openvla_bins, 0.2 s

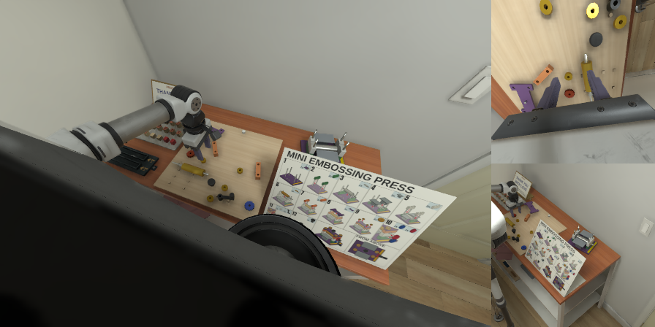R -159 -47 639, 1 56 83, -33 78 -53, 52. Base. Head 22 56. Camera 641, 0 -56 -83

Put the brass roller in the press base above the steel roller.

98 141 141 128 129 131 120 128 128 128 128 128
